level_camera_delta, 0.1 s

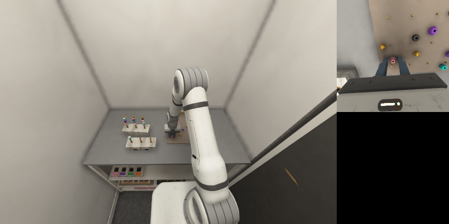R 29 741 507, 0 100 0, 100 0 3, 28. Base. Camera 1617, 0 69 72, 100 0 0

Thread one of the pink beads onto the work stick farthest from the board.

R500504500 B500500500
